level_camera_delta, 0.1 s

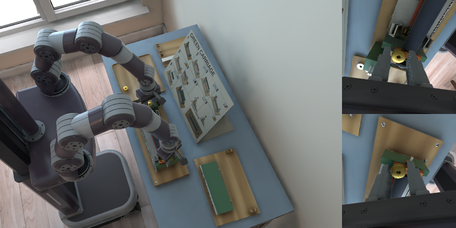R -37 1366 532, 0 100 -1, -65 -1 -76, 31. L -127 1357 784, -2 100 0, -85 -1 -53, 31. Base. Camera 1474, -2 88 47, 100 2 0

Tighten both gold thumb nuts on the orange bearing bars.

R499500499501444500500 L500506500500443500500
